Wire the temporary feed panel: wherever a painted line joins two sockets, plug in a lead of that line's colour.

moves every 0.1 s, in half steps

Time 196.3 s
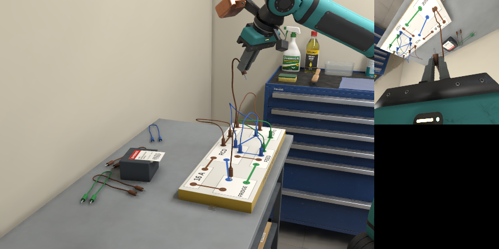C521 R540566536467587536426500433012

R487498519
R487502521
R487506521
R485514520
R485518520
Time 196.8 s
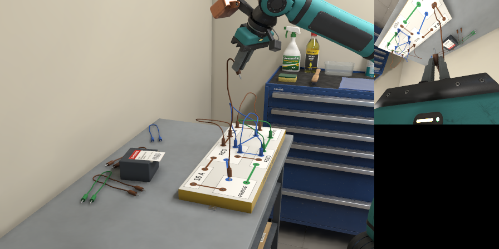C521 R536567540467587536426500433012

R485520520
R487522521
R487524521
R487530519
R492542518
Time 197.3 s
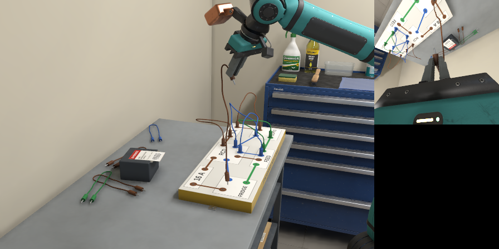C521 R533572544467587536426500433012

R500554519
R511570531
R519580546
R528588568
R532590582
